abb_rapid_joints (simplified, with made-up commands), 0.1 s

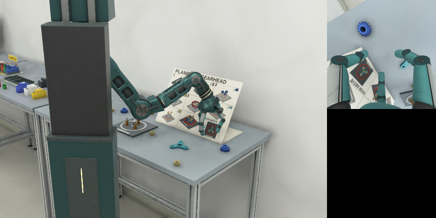R joints 72 28 93 -13 -84 -162, 212 -481 86, 0 0 -100, 4 100 0, 72, tips 0 -44 152, 39 22 152, -39 22 152. Torso joints 710. Base. Camera -1356 -342 745, 94 4 -34, 4 -100 1
MoveAbsJ [71.6,28.1,93.4,-13.4,-83.8,-162.5], v10, fine, tool0;
g_MoveTo 72.5;
Set_thumb [0.0,-44.4,152.3];
Set_index [38.6,22.3,152.3];
Set_middle [-38.6,22.3,152.1];
Set_torso [710.2];
Set_base [0.0,0.0,0.0];

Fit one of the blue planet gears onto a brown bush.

MoveAbsJ [75.6,34.3,80.2,-14.1,-76.7,-160.3], v600, fine, tool0;
Set_thumb [0.0,-43.9,152.0];
Set_index [38.7,22.3,152.3];
Set_middle [-38.8,22.3,152.1];
